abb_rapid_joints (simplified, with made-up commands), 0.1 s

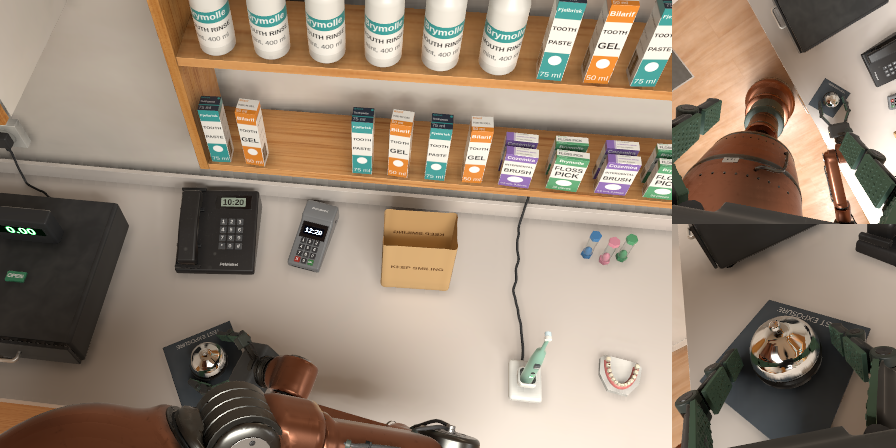R joints -35 45 -23 121 16 -12 7, 352 -309 26, 75 38 -55, 45 -89 0, 108. L joints 128 42 -73 95 132 -98 85, 431 -34 630, 0 0 -100, 0 -100 0, 138. Torso joints 619. Camera -303 -208 1488, 44 -31 -84, -61 -79 -3
T_ROB_R: MoveAbsJ [-34.8,45.0,-22.7,120.5,16.3,-11.9,7.3], v10, fine, tool0;
T_ROB_R: g_MoveTo 108.5;
T_ROB_L: MoveAbsJ [127.6,42.0,-73.4,94.8,132.2,-97.9,85.2], v10, fine, tool0;
T_ROB_L: g_MoveTo 138.0;
Set_torso [619.4];

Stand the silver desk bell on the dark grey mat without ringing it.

T_ROB_R: MoveAbsJ [-37.5,46.7,-21.1,123.7,16.3,-12.2,8.0], v150, fine, tool0;
T_ROB_R: g_MoveTo 113.5;
T_ROB_L: MoveAbsJ [127.6,42.0,-73.4,94.9,132.2,-97.9,85.2], v10, fine, tool0;
